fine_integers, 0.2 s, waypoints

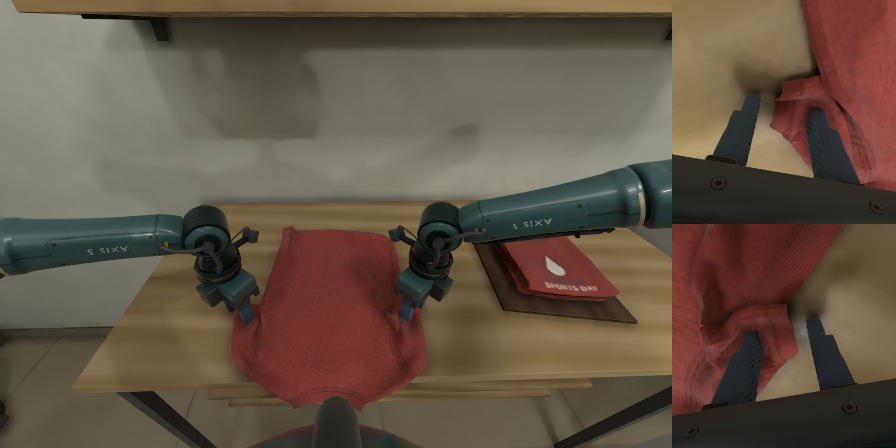R 421 -157 816, 0 1 -100, 68 -74 0, 37. L 412 194 816, 1 0 -100, -56 -83 -1, 39. Base. Head 0 38. Camera 114 0 1268, 79 0 -61, 0 -100 0
42079,-15667,81614,-29189,-11401,-129,3714,41166,19440,81637,-30016,9172,-131,3890,0,0,0,17,6625

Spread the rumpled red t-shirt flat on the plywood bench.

42117,-15703,81241,-29269,-11420,-109,3336,41168,19463,81335,-29991,9160,-120,3450,11,1,2,17,6622
